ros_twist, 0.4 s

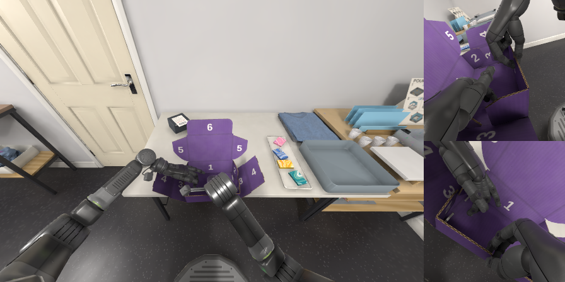R 364 -2 840, -12 -1 -99, 99 6 -12, 0, tips 15 40 124, 25 52 124, 6 52 125, -9 41 57, -21 40 52. L 417 118 812, -29 -25 -93, -29 94 -16, 0, tips 56 -104 74, 21 -84 125, 4 -93 125, -18 -143 99, -40 -121 88. Base. Head 0 41. Camera 88 1 1408, 73 0 -68, 0 -100 0

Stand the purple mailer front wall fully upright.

right_twist: {linear: {x: 0.000, y: 0.000, z: 0.000}, angular: {x: 0.00, y: 0.00, z: 0.00}}
right_gripper: {position: 0.000}
right_thumb: {thumb_x: 0.000, thumb_y: 0.000, thumb_z: 0.000}
right_index: {index_x: 0.000, index_y: 0.000, index_z: 0.000}
right_middle: {middle_x: 0.000, middle_y: 0.000, middle_z: 0.000}
right_ring: {ring_x: -0.001, ring_y: 0.003, ring_z: -0.001}
right_little: {little_x: -0.001, little_y: 0.003, little_z: -0.003}
left_twist: {linear: {x: -0.044, y: -0.009, z: -0.018}, angular: {x: 0.00, y: -0.02, z: -0.01}}
left_gripper: {position: 0.000}
left_thumb: {thumb_x: 0.000, thumb_y: 0.000, thumb_z: 0.000}
left_index: {index_x: 0.000, index_y: 0.000, index_z: 0.000}
left_middle: {middle_x: 0.000, middle_y: 0.000, middle_z: 0.000}
left_ring: {ring_x: 0.000, ring_y: 0.000, ring_z: 0.000}
left_little: {little_x: 0.000, little_y: 0.000, little_z: 0.000}
cmd_vel: {linear: {x: 0.000, y: 0.000}, angular: {z: 0.000}}
head: {pan: 0.00, tilt: 0.00}
